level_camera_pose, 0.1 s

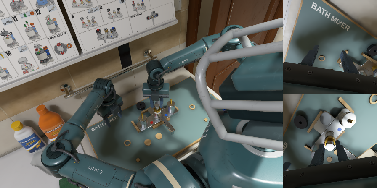R 6 700 600, 0 100 0, 99 0 -13, 30. L -193 721 545, 0 100 0, 68 0 74, 61. Base. Camera 1661, -7 72 69, 100 9 0
R502675400500600500599500487030 L452680386500600500568500574061 B500500500

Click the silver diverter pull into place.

R502672400
